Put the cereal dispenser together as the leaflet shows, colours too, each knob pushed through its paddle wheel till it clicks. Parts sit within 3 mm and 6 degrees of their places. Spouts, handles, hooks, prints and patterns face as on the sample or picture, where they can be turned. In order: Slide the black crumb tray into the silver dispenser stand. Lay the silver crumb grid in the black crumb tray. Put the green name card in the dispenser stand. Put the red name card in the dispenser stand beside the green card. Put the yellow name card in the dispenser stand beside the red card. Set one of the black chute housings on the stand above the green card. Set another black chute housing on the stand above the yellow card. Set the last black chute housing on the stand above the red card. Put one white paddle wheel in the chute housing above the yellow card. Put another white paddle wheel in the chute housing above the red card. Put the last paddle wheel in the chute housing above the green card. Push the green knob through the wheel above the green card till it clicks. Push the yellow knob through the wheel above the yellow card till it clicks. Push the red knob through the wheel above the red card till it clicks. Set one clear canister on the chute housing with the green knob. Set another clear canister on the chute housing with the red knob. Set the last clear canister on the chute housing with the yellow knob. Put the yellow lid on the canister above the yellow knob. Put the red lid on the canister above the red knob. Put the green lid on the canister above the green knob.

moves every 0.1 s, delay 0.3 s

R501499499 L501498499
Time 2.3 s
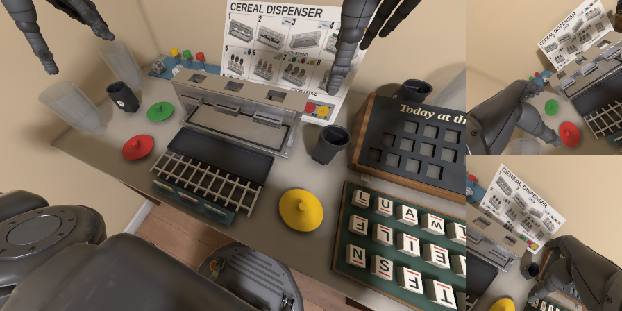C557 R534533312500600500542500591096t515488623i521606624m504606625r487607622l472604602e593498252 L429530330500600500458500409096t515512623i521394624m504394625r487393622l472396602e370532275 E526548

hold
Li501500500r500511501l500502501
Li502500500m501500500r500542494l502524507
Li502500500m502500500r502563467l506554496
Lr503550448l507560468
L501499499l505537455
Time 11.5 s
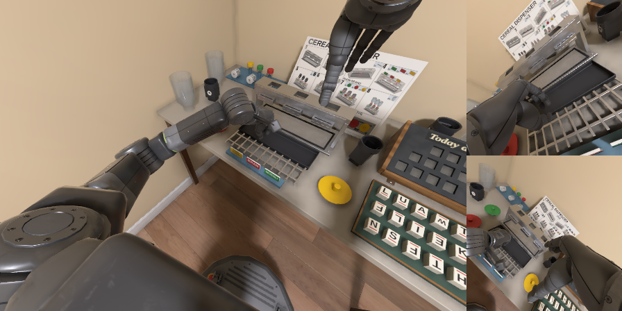C552 R539537323500600500543500590096t515488623i521606624m504606625r487607622l472604602e595508262 L525612362507599509437511423012t515467624i524439626m506439626r490460566l478461560e435593322 E526548

L506505500
hold
hold
hold
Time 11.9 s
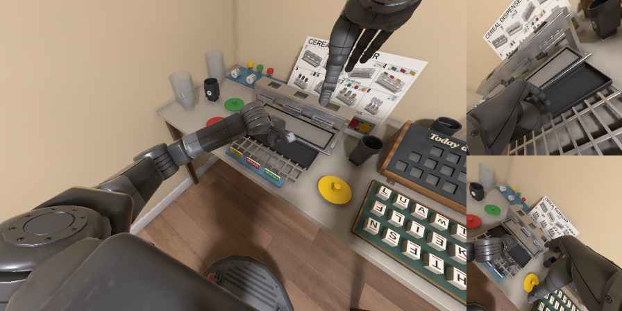C552 R539537323500600500543500590096t515488623i521606624m504606625r487607622l472604602e595508262 L533620363506599508436510424012t515467624i524439626m506439626r490460566l478461560e441596321 E526548

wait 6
L499499499
hold
hold
hold
L500502497
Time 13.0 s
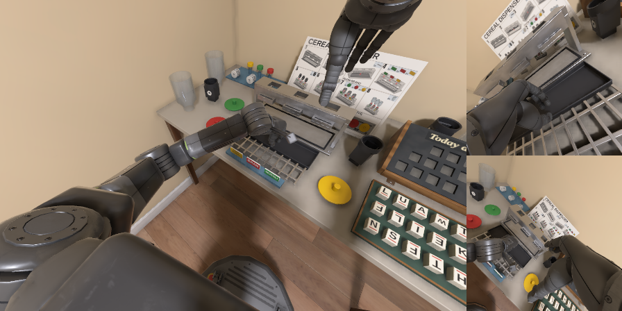C552 R539537323500600500543500590096t515488623i521606624m504606625r487607622l472604602e595508262 L533620363506599508436510424012t515467624i524439626m506439626r490460566l478461560e441596321 E526548

L499506496
L499512496
L499515498500500499500
L500515499502500498500
L501510500504500496500
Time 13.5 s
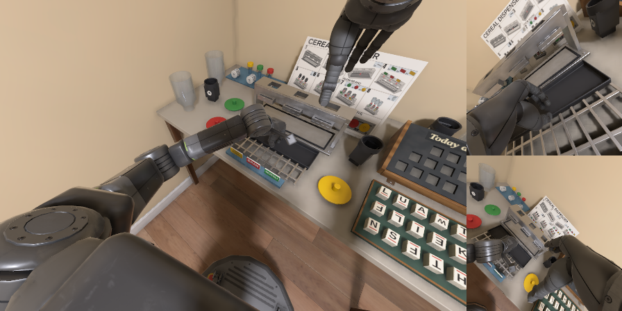C552 R539537323500600500543500590096t515488623i521606624m504606625r487607622l472604602e595508262 L533622362506599508436510424012t515467624i524439626m506439626r490460566l478461560e440597320 E526548

L502506500508500493500e489508492
L502503500511500490500e486510489
L501502500513500489500
L501501501513499489500
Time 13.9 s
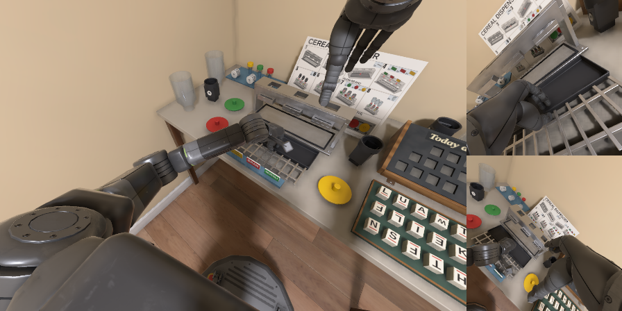C552 R539537323500600500543500590096t515488623i521606624m504606625r487607622l472604602e595508262 L533628362510599512437515424012t515467624i524439626m506439626r490460566l478461560e437600317 E526548

L501501501511500491500
L501501500508500493500
Lt500501500
hold
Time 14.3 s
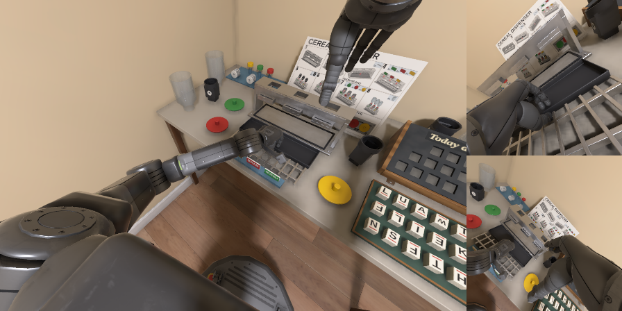C552 R539537323500600500543500590096t515488623i521606624m504606625r487607622l472604602e596508262 L534628364524593529441537429012t515466624i524439626m506439626r490460566l478461560e432605311 E526548

hold
Lt500502501
hold
Lt500497501i500506500m500506500
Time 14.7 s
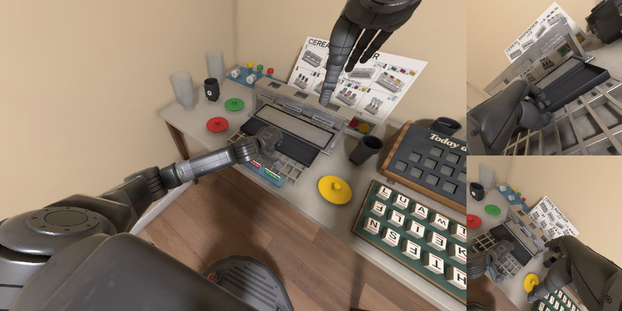C552 R539537323500600500543500590096t515488623i521606624m504606625r487607622l472604602e596508262 L535628364528590533442544431011t515466624i524439626m506439626r490460566l478461560e432607309 E526548

Lt500496501
Lt500495500i499507500m500506500
Lt500501499i499506499m500506499
Lt500494498i499504498m500503498r500500499
L500500499501500500500t501488496i499506497m499504497r500500497l501500497
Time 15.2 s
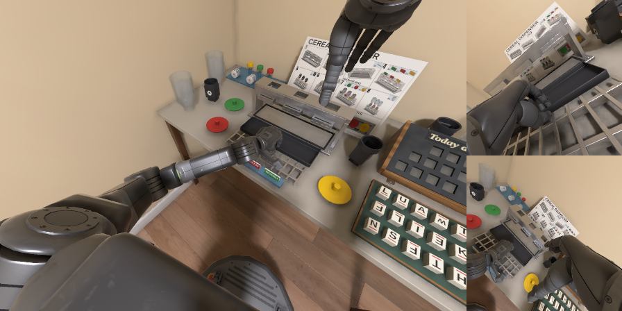C552 R539537323500600500543500590096t515488623i521606624m504606625r487607622l472604602e596508262 L535628364528590533442544431002t515462625i524445626m507444626r490460566l478461560e432607309 E526548

Lt502482494i498506497m499505497
Lt502484494i498507497m499506497r500500497
L500496499t501486495i498508497m500507497r500500497l501500497
L500490499m500508496r500500497
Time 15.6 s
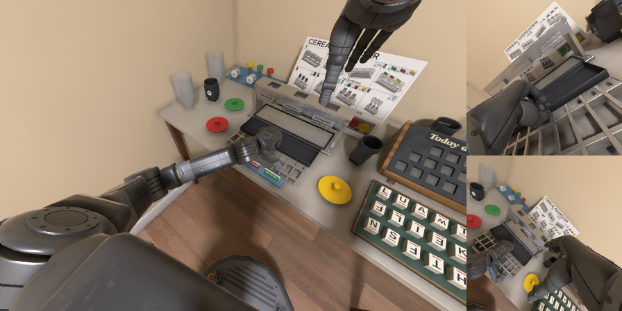C552 R539537323500600500543500590096t515488623i521606624m504606625r487607622l472604602e595508262 L534629364528590534442544431000t515460624i524446625m506445625r490460564l479461557e431607309 E526548

L499481498r500500497
L499473498r500500497l500500498
L498472497
L498477497
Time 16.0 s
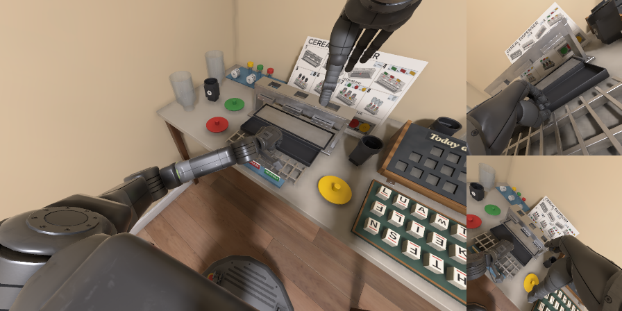C552 R539537323500600500543500590096t515488623i521606624m504606625r487607622l472604602e595508262 L534627364528590534442544431000t515460624i524446626m507445625r490460561l479461555e431607309 E526548

L499486497r499499498l500499498
L500492499
hold
Lr500498499l500499499
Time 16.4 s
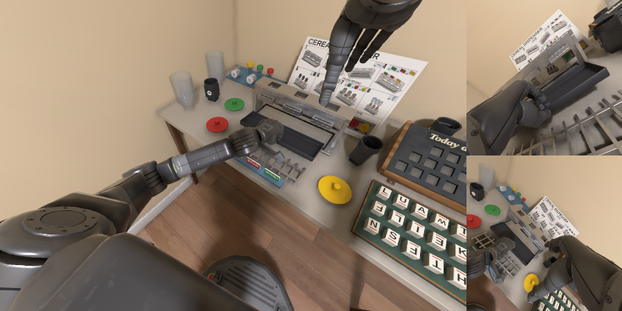C552 R539537323500600500543500590096t515488623i521606624m504606625r487607622l472604602e595508262 L534617363528590533442544431000t515460624i524446626m507445625r490460558l479460553e431604312 E526548

hold
hold
hold
hold
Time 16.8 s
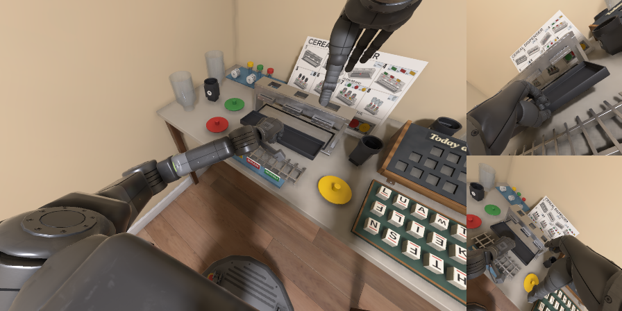C552 R539537323500600500543500590096t515488623i521606624m504606625r487607622l472604602e595508262 L534617363528590534442544431000t515460624i524446626m507445625r490458556l478459551e431603312 E526548

L499497497504500498500e496501497
L498496495508499495500
L498497495512499491500
L501498499515499490500
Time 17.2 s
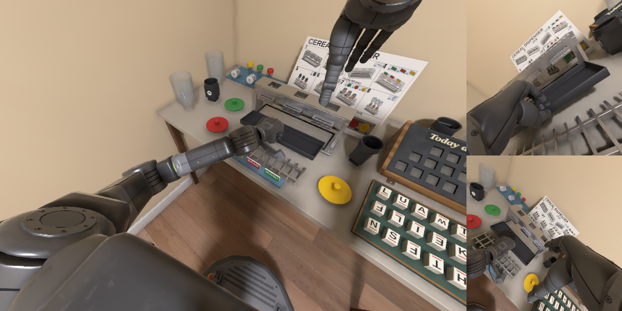C552 R539537323500600500543500590096t515488623i521606624m504606625r487607622l472604602e595508262 L534616363529589535443545432000t515460624i524446626m507445625r490458556l478459551e431603312 E526548

L509502509513499491500
L517506518509499494500
L522509525
L523509526e526498509
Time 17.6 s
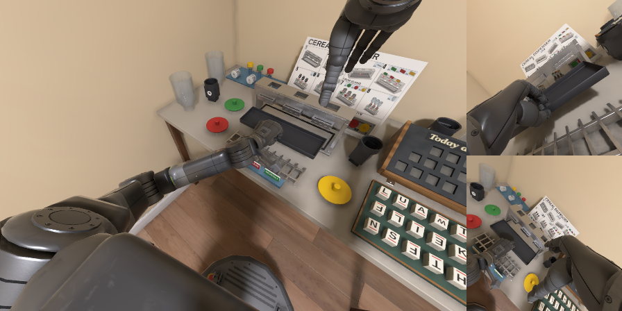C552 R539537323500600500543500590096t515488623i521606624m504606625r487607622l472604602e596508262 L535616364538578550450563440000t515460624i524446626m507445625r490458556l478459551e430610305 E526548

L521507524e524496511
L518506520e522496509
L516506517
L514504515
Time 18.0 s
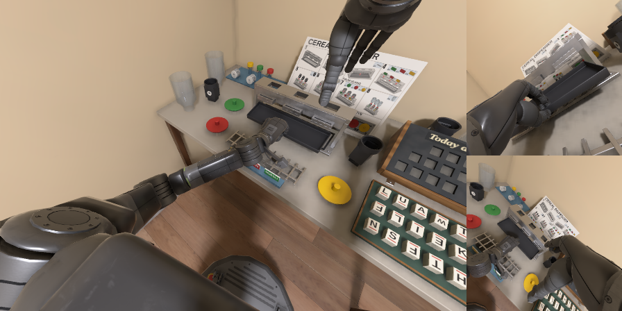C552 R539538323500600500543500590096t515488623i521606624m504606625r487607622l472604602e595508262 L543620374540575553452566442000t515460624i524446626m507445625r490458556l478459551e437611306 E526548

L513504514
L511503513
L510503511
L508502508
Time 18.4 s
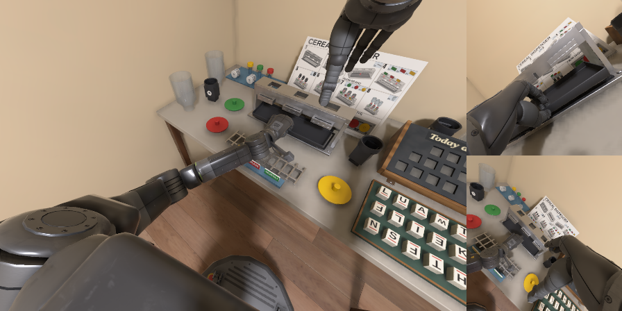C552 R539537323500600500543500590096t515488623i521606624m504606625r487607622l472604602e595508262 L550623382540575553452566442000t515460624i524446626m507445625r490458556l478459551e447609309 E526548

L505500504
hold
Lt502487495m498509495r500499499l500499500
L499498499
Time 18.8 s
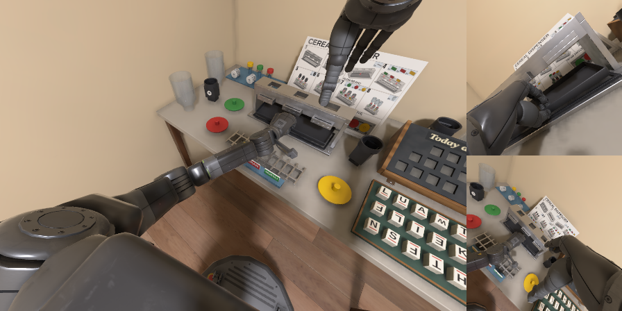C552 R539537323500600500543500590096t515488623i521606624m504606625r487607622l472604602e595508262 L553625386540575553452566442000t515460624i524446626m507445625r490458556l478459551e452608310 E526548

hold
hold
hold
L500499500500502501500
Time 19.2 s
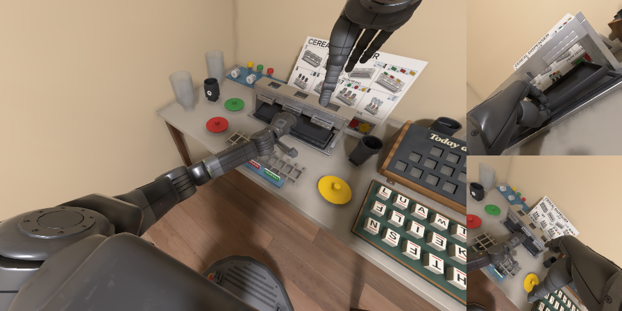C552 R539537323500600500543500590096t515488623i521606624m504606625r487607622l472604602e595508262 L553624386540575553452566442000t515460624i524446626m506446625r490457556l478458551e452608310 E526548

L500500501499503502500
L500501501498502504500
L501502500497501504500
hold
